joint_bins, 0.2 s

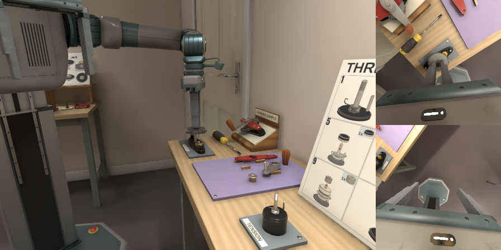R joints 99 20 -80 121 -76 97 -78, 441 -23 286, 0 0 -100, 0 -100 0, 128. L joints 80 70 -91 122 81 -83 79, 477 386 89, 0 0 -100, 44 -90 0, 15. Torso joints 702. Base. Camera 958 -208 289, -64 73 -26, 76 65 -4

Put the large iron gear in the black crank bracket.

128 128 128 128 128 128 128 255 126 131 128 130 126 129 133 0 128 128 128 128
